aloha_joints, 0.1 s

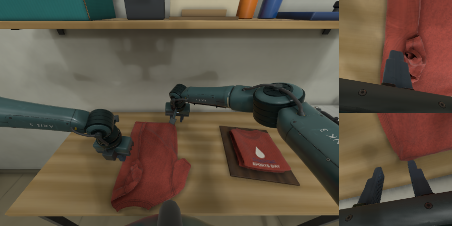R joints 91 6 -111 57 -95 60 -120, 634 -36 871, 35 0 -94, 5 100 2, 40. L joints 107 46 -123 123 -101 63 71, 399 180 881, 15 -1 -99, -11 -99 -1, 0. Torso joints 378. Base. Head 0 38. Camera 116 0 1319, 79 0 -62, 0 -100 0
[1.866, 0.800, -2.152, 2.143, -1.755, 1.105, 1.248, 0.00, 1.587, 0.103, -1.943, 1.003, -1.657, 1.054, -2.097, 0.36, 0.378, 0.000, 0.000, 0.000, 0.002, 0.662]

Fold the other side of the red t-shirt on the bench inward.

[1.806, 0.802, -2.175, 2.126, -1.818, 1.078, 1.293, 0.00, 1.576, 0.088, -1.941, 0.972, -1.654, 1.051, -2.113, 0.36, 0.378, 0.000, 0.000, 0.000, 0.002, 0.662]
